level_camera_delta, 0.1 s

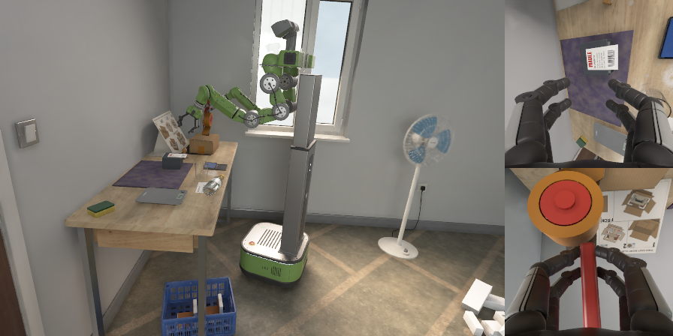R -325 340 2324, -84 54 10, -12 0 -99, 15, tips 18 -17 147, 18 15 145, -18 16 146, -18 -16 146. L -382 384 1786, -50 87 4, 86 50 -7, 55, tips 18 36 147, 18 -35 146, -18 -35 147, -18 36 147. Base. Camera 657, 2 33 95, 100 -6 0

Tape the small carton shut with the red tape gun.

R498501477503496498485t500527486i499471486m499465480r499531483 L500500500500500500501t500500500i500500500m500500499r500500500 B500500500
